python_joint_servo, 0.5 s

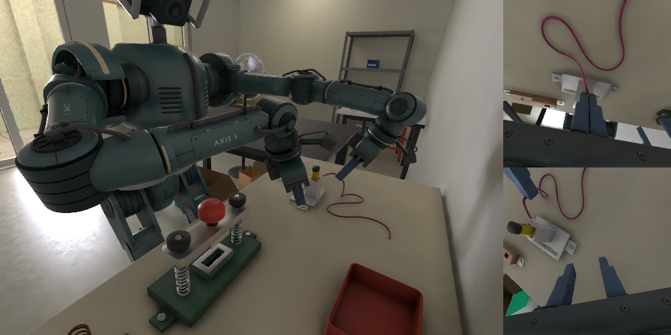R joints 75 32 -75 101 84 -72 27, 476 -18 85, 11 45 -88, 64 -71 -28, 36. L joints 90 7 -95 33 108 -113 29, 537 128 93, -49 -1 -87, 1 -100 0, 0. Torso joints 378. Base. Camera 647 -491 356, -49 78 -40, 84 54 3
right.servo_j([1.313, 0.557, -1.311, 1.757, 1.463, -1.251, 0.471])
right.gripper.move(0.036)
left.servo_j([1.568, 0.115, -1.661, 0.577, 1.889, -1.968, 0.511])
left.gripper.move(0.000)
torso.move(0.378)
base.move(0.000, 0.000, 0.000)

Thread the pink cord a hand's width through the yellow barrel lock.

pass
